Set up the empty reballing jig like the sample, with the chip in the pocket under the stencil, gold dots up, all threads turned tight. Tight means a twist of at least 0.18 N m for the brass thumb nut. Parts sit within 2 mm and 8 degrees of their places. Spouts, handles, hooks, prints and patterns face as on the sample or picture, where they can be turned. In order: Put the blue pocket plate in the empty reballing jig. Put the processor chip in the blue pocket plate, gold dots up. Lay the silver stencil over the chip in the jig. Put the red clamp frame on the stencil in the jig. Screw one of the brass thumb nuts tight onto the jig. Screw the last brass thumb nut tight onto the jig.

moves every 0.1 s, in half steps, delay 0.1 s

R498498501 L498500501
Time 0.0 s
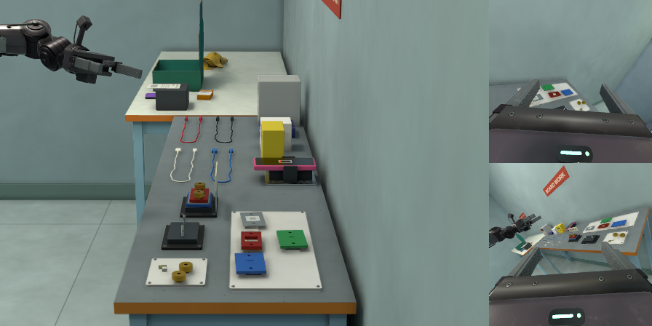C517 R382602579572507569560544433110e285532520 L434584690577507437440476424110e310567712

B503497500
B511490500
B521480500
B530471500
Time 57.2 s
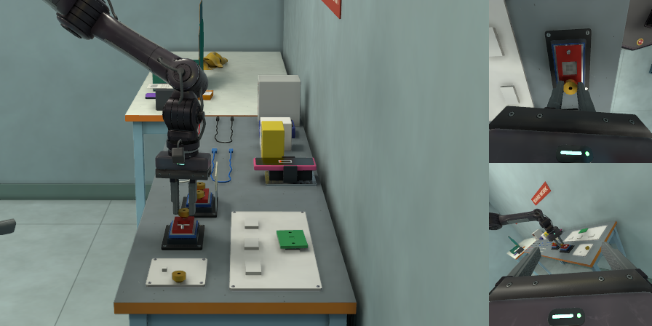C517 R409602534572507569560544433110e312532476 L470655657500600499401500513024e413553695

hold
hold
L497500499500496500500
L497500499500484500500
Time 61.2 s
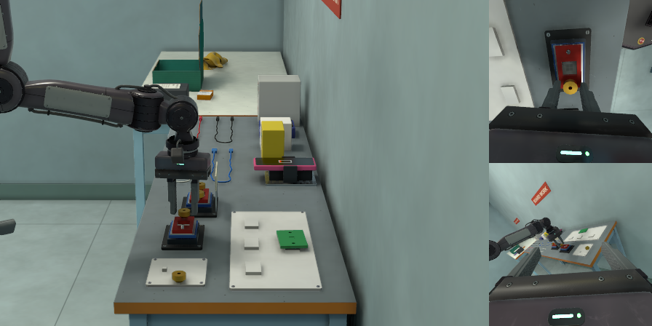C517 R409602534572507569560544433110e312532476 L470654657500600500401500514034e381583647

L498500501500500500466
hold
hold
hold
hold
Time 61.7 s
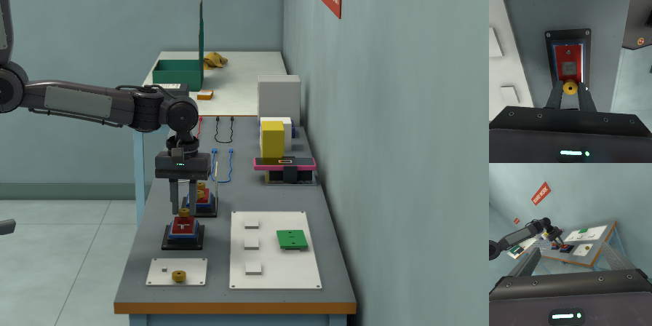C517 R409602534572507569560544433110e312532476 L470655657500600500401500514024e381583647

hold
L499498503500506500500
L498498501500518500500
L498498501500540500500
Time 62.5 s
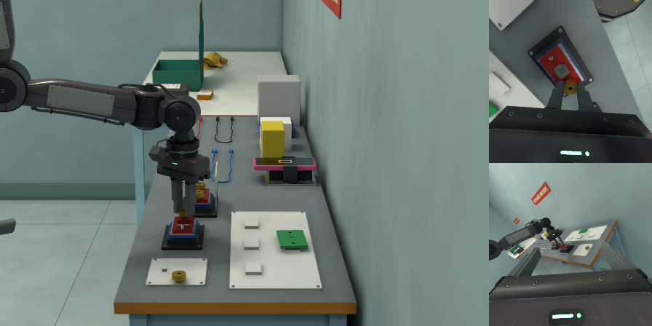C517 R409602535572507569560544433110e312532476 L470655657500600500428500570023e382583650

L500498500500608500500
L500498500500608500500e520494535
L500498500499608498500
L500498500499608498500
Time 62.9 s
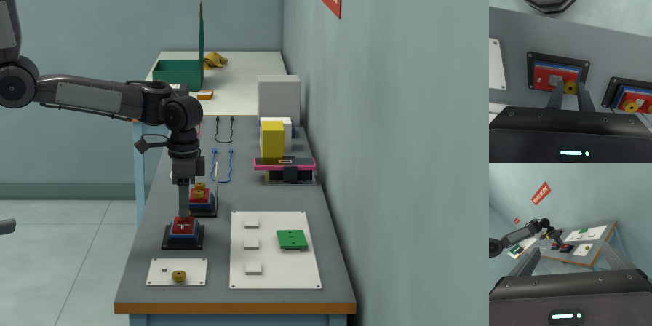C517 R409602535572507569560544433110e312532476 L470655657500600500513500599023e386582658

L500498500500608500500
L500498500500608500500
L500498500499608498500
L500498500499608498500
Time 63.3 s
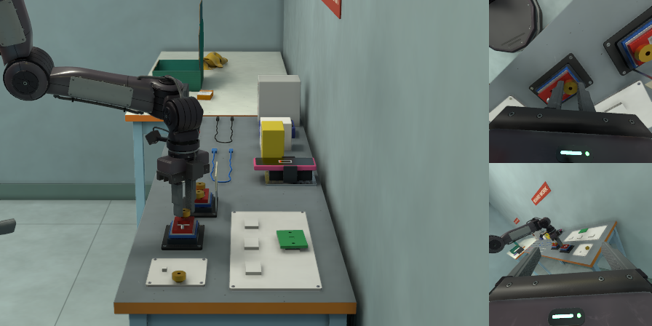C517 R409602535572507569560544433110e312532476 L470655657500600500576500566023e390580665

L500498500499608498500
L500498500500606500500
L500498500500606500500
L500498500499608498500
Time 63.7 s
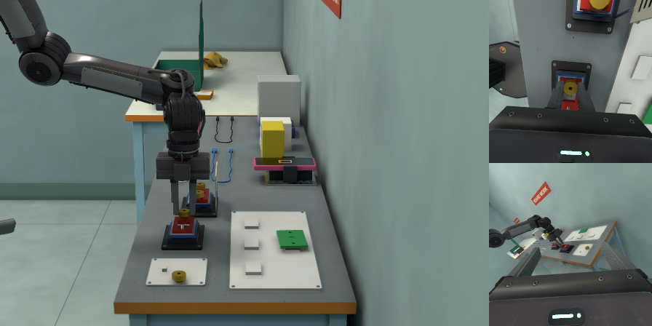C517 R409602535572507569560544433110e312532476 L470655657500600500598500479023e398573679

L500498500499608498500
L500498500500608500500e521476528
L500498500500608500500
L500498500499608498500
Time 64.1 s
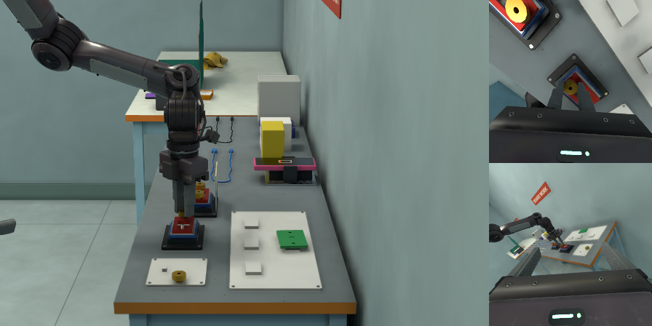C517 R409602535572507569560544433110e312532476 L470655657500600500551500414023e403567686

L500498500499608498500
L500498500500608500500
L500498500500608500500e519478513
L500498500500608500500
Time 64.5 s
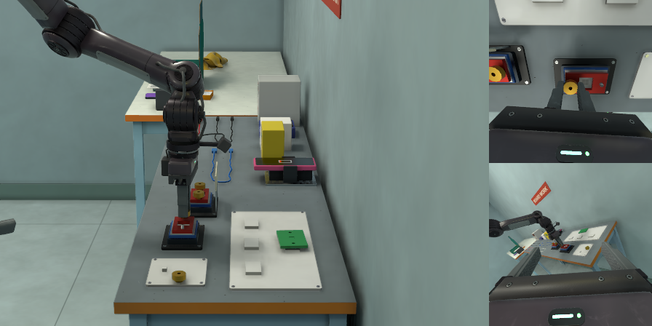C517 R409602535572507569560544433110e312532476 L470655657500600500472500404023e407561691

L500498500500610500500
L500498500500608500500
L500498500500608500500
L500498500500602500500e514484507
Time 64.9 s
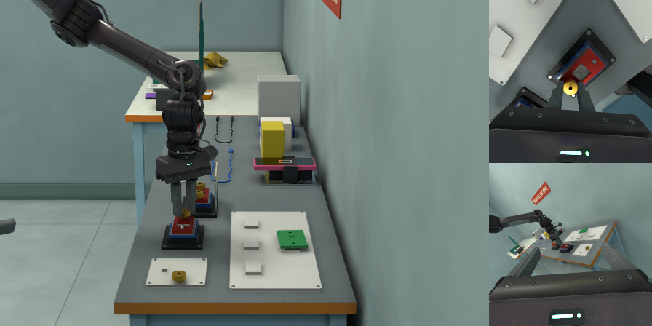C517 R409602535572507569560544433110e312532476 L470655657500600500415500447023e411557693

L500498500500586500500
L500498500500570500500
L500498500500562500500e518480505
L500498500500538500500
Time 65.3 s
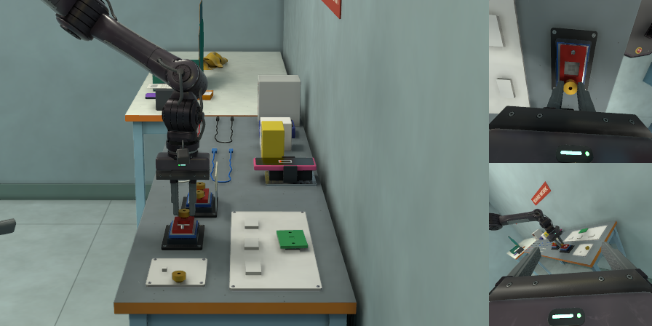C517 R409602535572507569560544433110e312532476 L470655657500600500400500507023e413553694

hold
hold
L500498500500500500511
hold
hold
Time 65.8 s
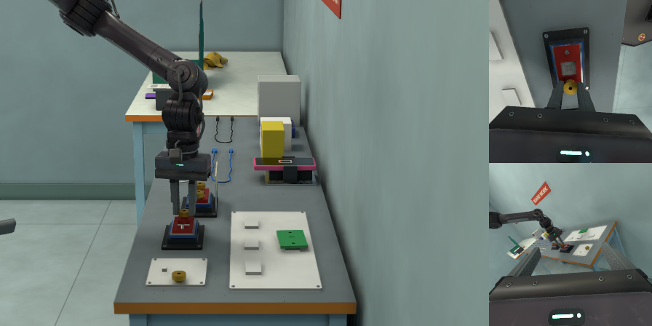C517 R409602535572507569560544433110e312532476 L470655657500600500402500519023e415551695

hold
hold
hold
L496498502500496500500
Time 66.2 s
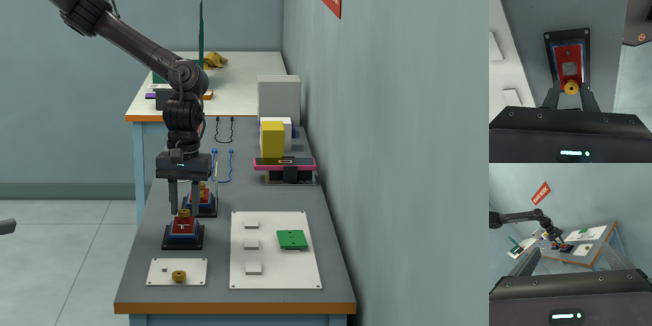C517 R409602535572507569560544433110e312532476 L470655657500600500402500518034e415551695

L496498502500486500500
L498500501500470500500
L497500499500438500500
L496500500500408500500
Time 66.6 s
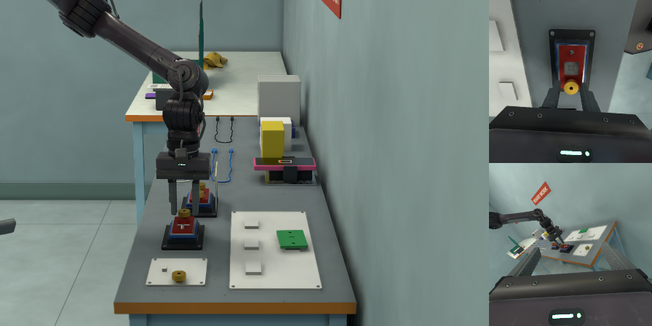C517 R409602535572507569560544433110e312532476 L470655657500600500400500500034e415552695

L496500502500396500500
L498498501500392500500
L500498500499392498500
L498500501499392498500
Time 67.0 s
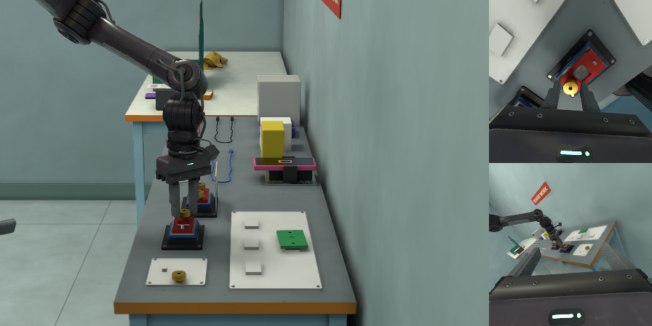C517 R409602535572507569560544433110e312532476 L470655657500600500429500429034e412555694

L498500501500392500500
L498498501500392500500e481526482
L497498499500392500500
L496500502500392500500
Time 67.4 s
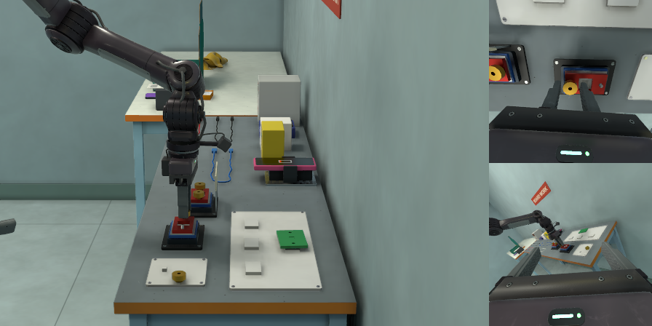C517 R409602535572507569560544433110e312532476 L470655657500600500504500400034e408560691

L498500501500394500500
L498498501500392500500e482528475
L498498501500392500500
L498500501500392500500
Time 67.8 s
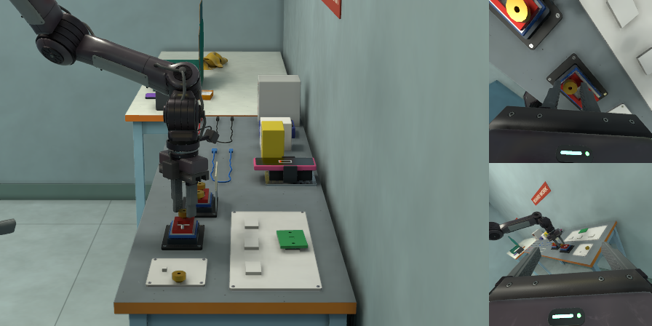C517 R409602535572507569560544433110e312532476 L470655657500600500576500435034e403565687

L500500500500392500500
L497500499500392500500e478530461
L498498501500394500500
L498498501500394500500
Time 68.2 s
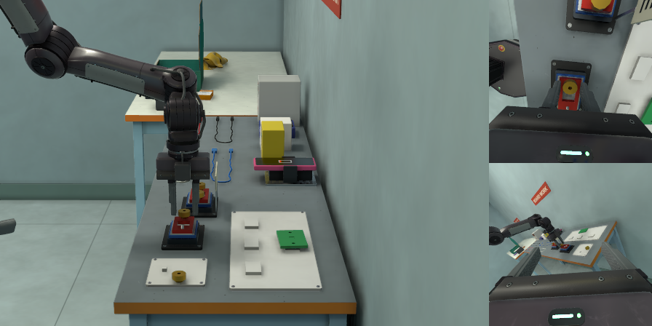C517 R409602535572507569560544433110e312532476 L469655657500600500598500521034e397573679

L500498500500392500500
L497500499500392500500e476526447
L498500501500392500500
L498498501500394500500
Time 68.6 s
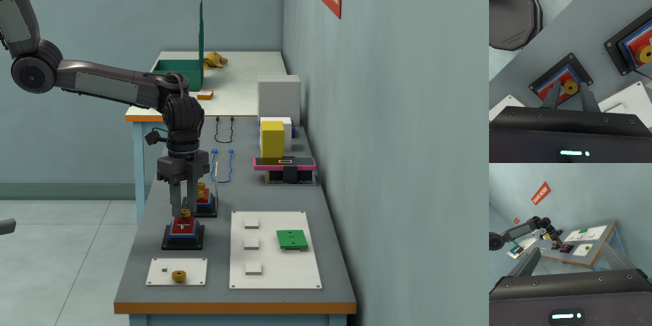C517 R409602535572507569560544433110e312532476 L470655657500600499559500581034e393577671

L498498501503394501500
L498500501501394502500
L500500500500394500500
L498498501502392499500
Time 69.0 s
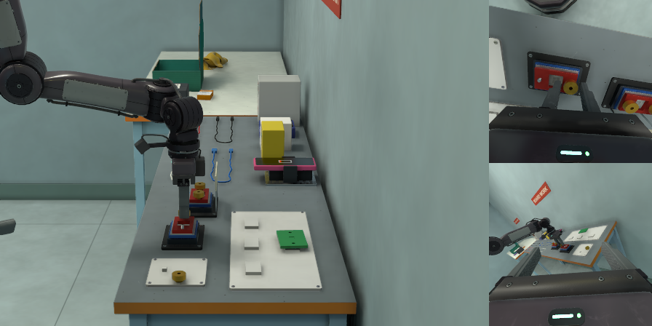C517 R409602534572507569560544433110e312532476 L470655657499600500472500596034e386582658

L499498503502392499500
L499500503501394497500
L501500502501394497500
L498498501500400500500
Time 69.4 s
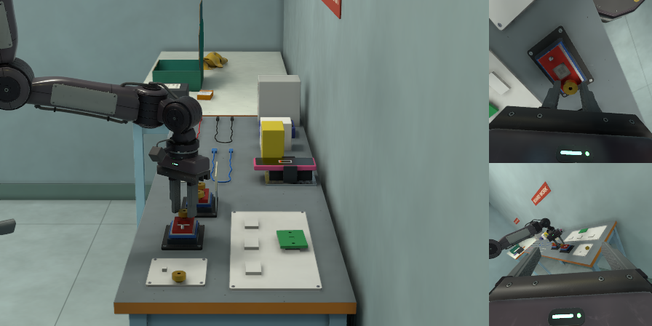C517 R409602534572507569560544433110e312532476 L470655657500600500415500553034e383583653

L498498501500440500500
L501500502500480500500
L499500503
hold
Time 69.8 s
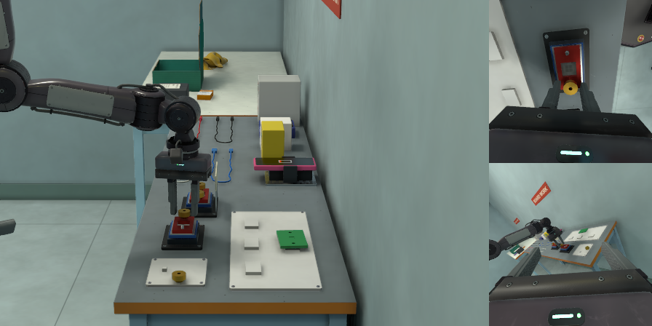C517 R409602534572507569560544433110e312532476 L470655657499600500402500518034e382583649

L498500501500502500466
hold
hold
hold
L499498503
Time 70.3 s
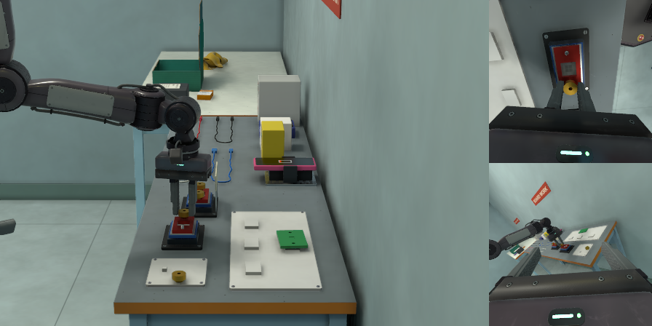C517 R409602534572507569560544433110e312532476 L470655657499600500402499518024e382583650

hold
L499498503499502498500
L499498503501514497500
L499498503501530497500
L499498503501562497500
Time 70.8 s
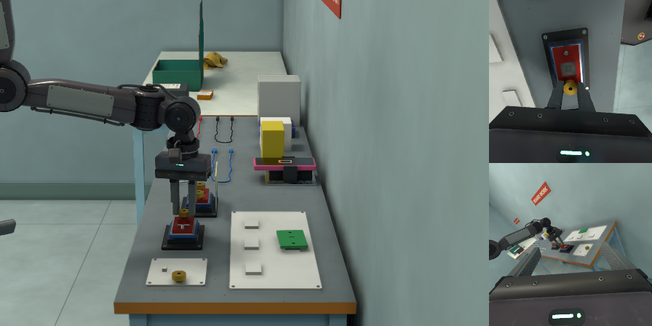C517 R409602534572507569560544433110e312532476 L470655657500600500403500526023e381583650

L499498503500592500500
L499498503500606500500e517496532
L501498502502610499500
L501498502502610499500
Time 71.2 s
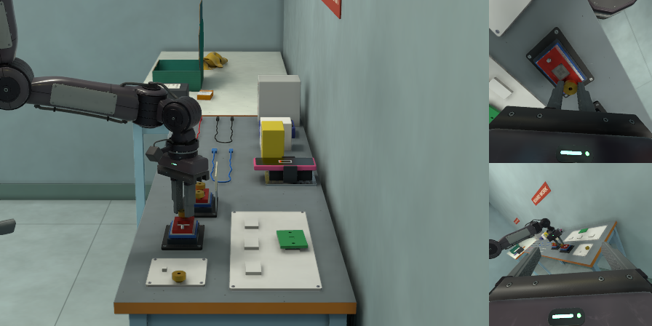C517 R409602534572507569560544433110e312532476 L469655657500600500434500575023e383583654

L501498502502608499500
L501498502502610499500
L501498502502610499500
L500498500502610499500
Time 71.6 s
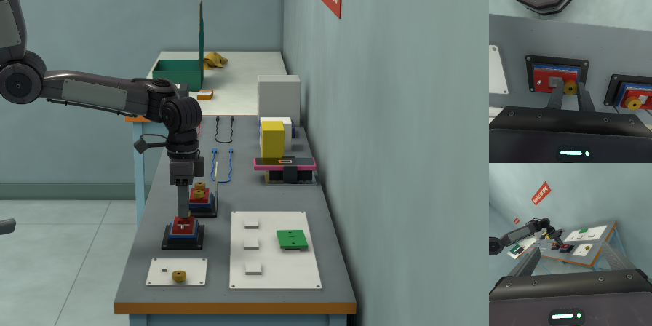C517 R409602535572507569560544433110e312532476 L469655657500600500510500599023e388581662

L500498500502610499500
L500498500502610499500
L500498500502610499500
L500498500500608500500
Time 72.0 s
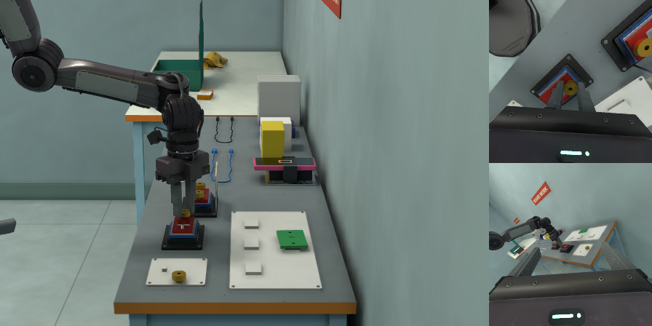C517 R409602535572507569560544433110e312532476 L469655657500600500586500551023e396574677

L499498498500608500500
L499498498500608500500
L499498498500608500500
L499498498502608499500e520476524
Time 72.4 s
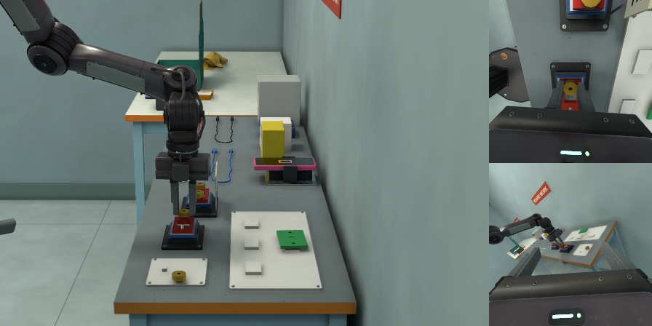C517 R409602535572507569560544433110e312532476 L470655657500600500598500481023e400569684

L497498499502608499500
L497498499500608500500
L497498499500608500500
L497498499500608500500
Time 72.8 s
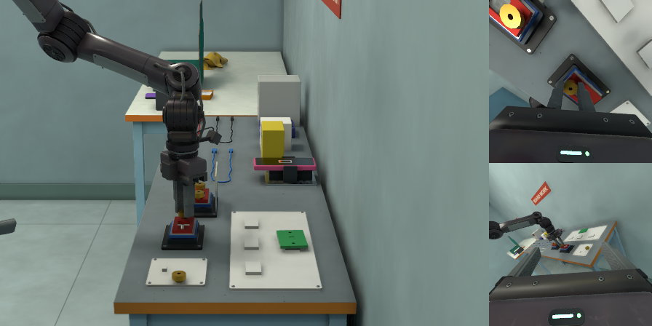C517 R409602535572507569560544433110e312532476 L470655657501600500553500415023e405563689

L497498499501608502500e520480511
L497498499501610502500
L498498501502610499500
L498498501502608499500
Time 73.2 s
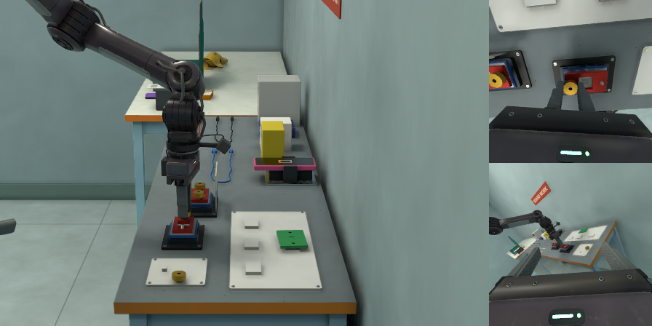C517 R409602535572507569560544433110e312532476 L470655657500600500473500404023e409558692

L498498501502608499500
L498498501502608499500
L498498501502606499500e514486502
L498498501502594499500
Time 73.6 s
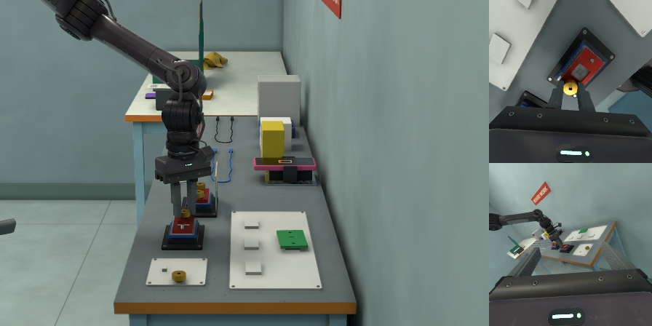C517 R409602535572507569560544433110e312532476 L470655657501600500411500454023e413553695

L499498503502580499500
L499496503502568499500e519482503
L499496503502542499500
hold
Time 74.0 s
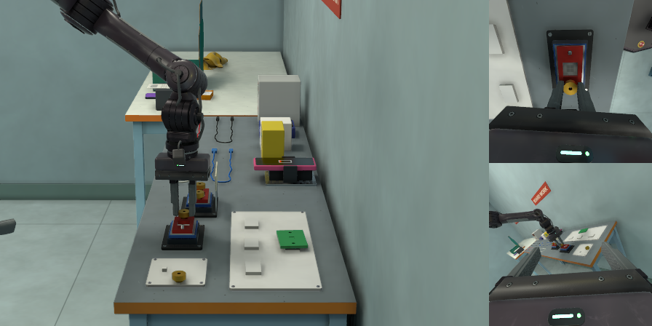C517 R409602534572507569560544433110e312532476 L470655657501600500401501516023e416550696

hold
hold
L499496503500498500511
hold
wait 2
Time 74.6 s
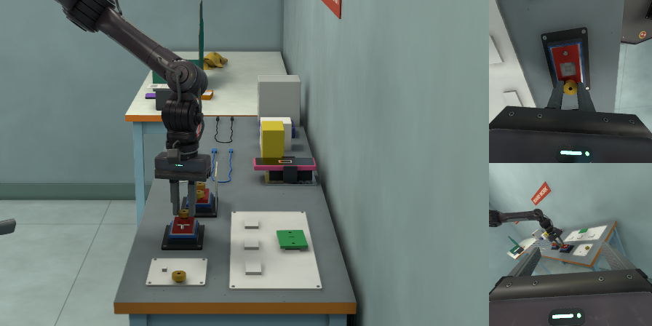C517 R409602534572507569560544433110e312532476 L470655657500600500402500522023e416549696

hold
hold
L497500499500494500500
L499500498500482500500
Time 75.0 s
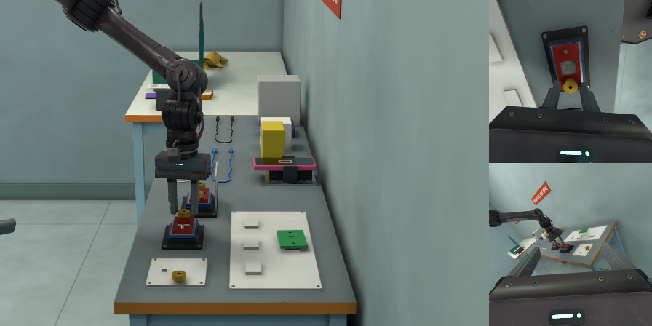C517 R409602535572507569560544433110e312532476 L470655657501600500402501520034e416549696

L497500499500456500500
L498500501500422500500
L498500501500400500500
L498498501500392500500
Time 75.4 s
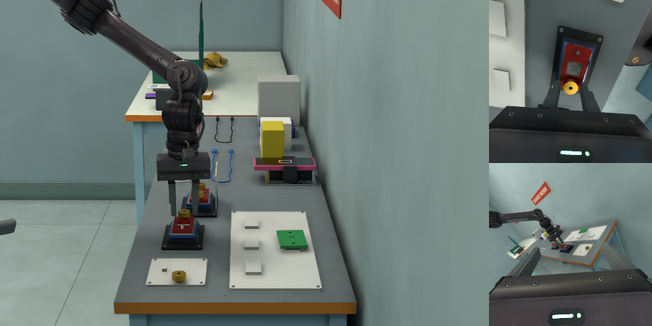C517 R409602535572507569560544433110e312532476 L470655657500600500402500478034e415551695

L496498502500392500500
L498500501499392498500
L498500501499392498500
L498498501500392500500
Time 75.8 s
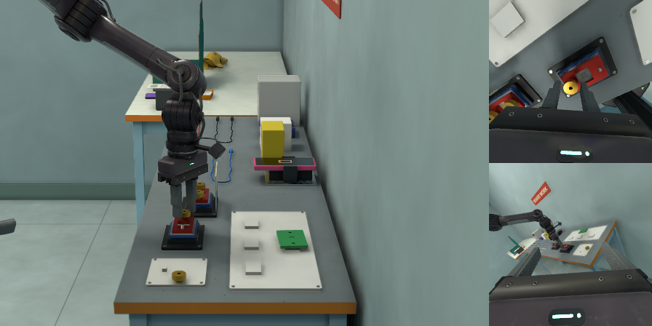C517 R409602535572507569560544433110e312532476 L470655657501600500459500409034e411555694

L498498501500392500500
L497500499500392500500
L498498501500392500500e479528483
L500498500499392498500
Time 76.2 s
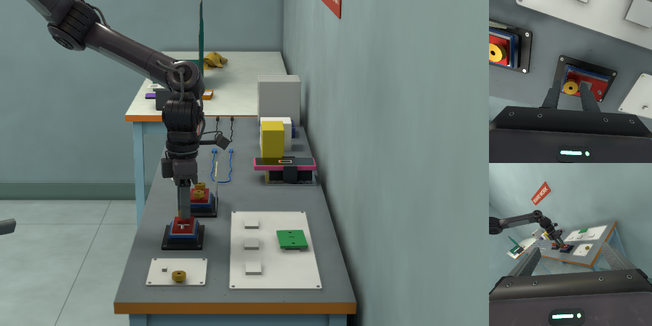C517 R409602535572507569560544433110e312532476 L470655657500600500539500408034e407560691

L498500501499392498500
L498498501500392500500
L498498501500392500500
L500500500500392500500e478528470
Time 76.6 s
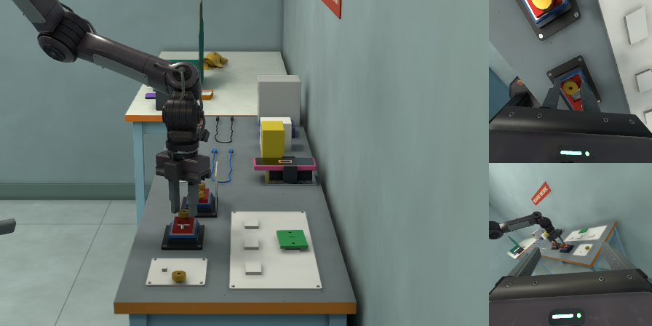C517 R409602535572507569560544433110e312532476 L470655657501600500590500457034e404564689

L498500501500394500500
L497500499500394500500
L498498501500392500500
L498498501499392498500
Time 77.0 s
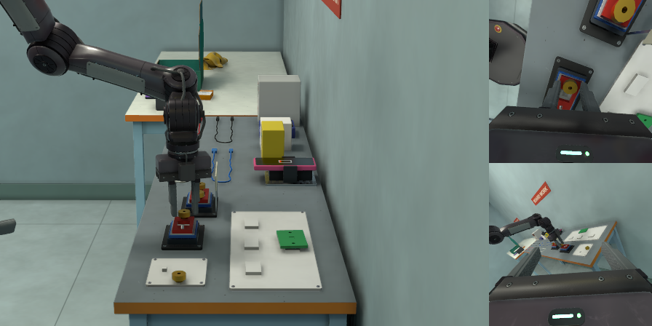C517 R409602535572507569560544433110e312532476 L470655657500600500593500536034e399570682

L498500501499392498500e473530455
L498500501500392500500
L497500499500394500500
L500498500500394500500
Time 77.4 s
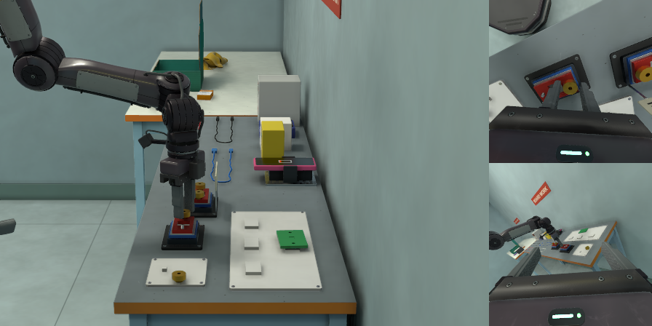C517 R409602535572507569560544433110e312532476 L470655657500600500527500596034e392578670

L498498501500392500500
L498498501499392498500
L498500501499394498500
L499498503500394500500
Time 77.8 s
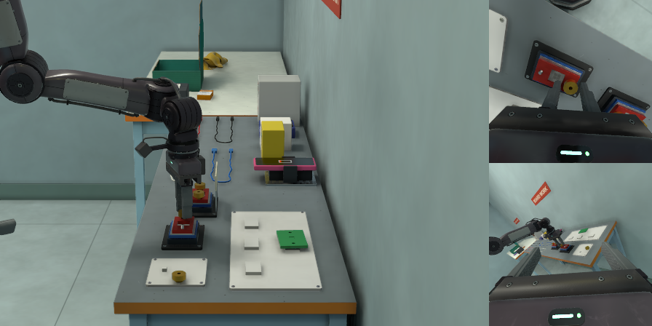C517 R409602534572507569560544433110e312532476 L470655657501600500456500590034e388581662

L498498501500394500500
L498500501502394499500
L498500501502418499500
L500498500499462498500
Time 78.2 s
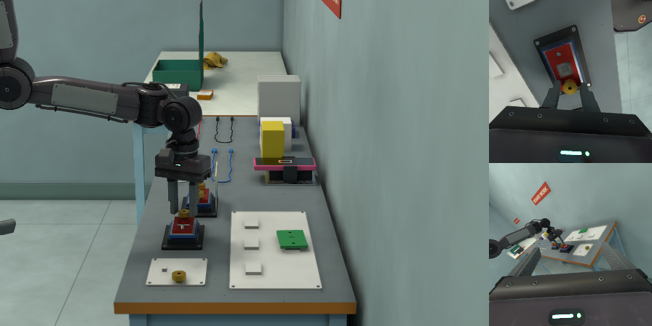C517 R409602534572507569560544433110e312532476 L469655657500600500404500527034e382583653

L501498502
L499500503500500500500
hold
L499500503500500500466
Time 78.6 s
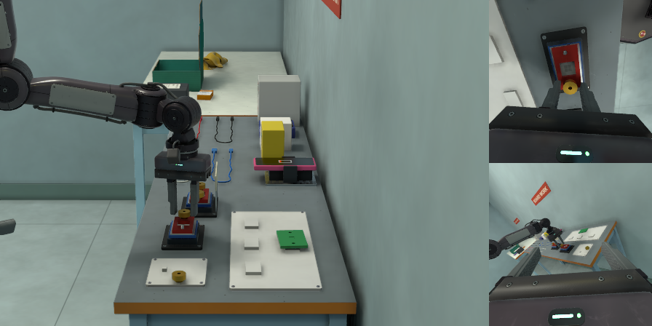C517 R409602534572507569560544433110e312532476 L469655657500600500403500523034e382583652

hold
hold
hold
hold
hold
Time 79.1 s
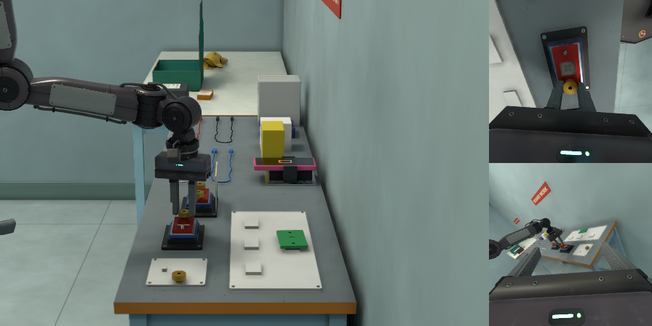C517 R409602534572507569560544433110e312532476 L470655657500600500403500523024e382583652

L498498501
hold
L498500501500508500500
L498500501500520500500
L498500501500546500500
